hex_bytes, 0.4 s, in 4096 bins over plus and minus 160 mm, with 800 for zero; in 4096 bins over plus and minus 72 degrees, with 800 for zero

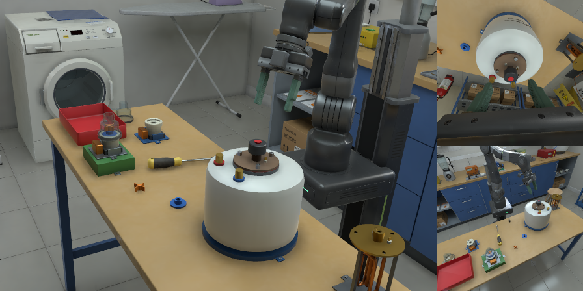R 145 377 1073, -23 91 -35, 83 0 -55, 66. Camera 698, 2 42 91, 100 -5 0

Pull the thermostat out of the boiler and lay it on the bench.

7D48048C48087B8800677
